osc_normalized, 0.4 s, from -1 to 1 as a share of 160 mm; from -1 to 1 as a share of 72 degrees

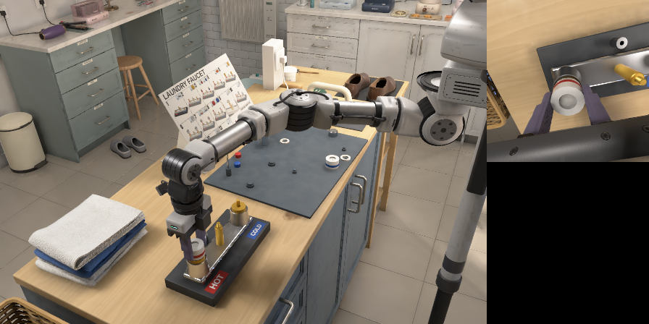R 633 535 122, 0 -1 -100, 6 -100 1, 42. Base. Camera 106 1108 838, 46 -70 -54, -85 -52 -5

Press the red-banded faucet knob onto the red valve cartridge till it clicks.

[0.001, -0.004, -0.051, 0.000, 0.000, 0.000, 0.41, 0.000, 0.000, 0.000]
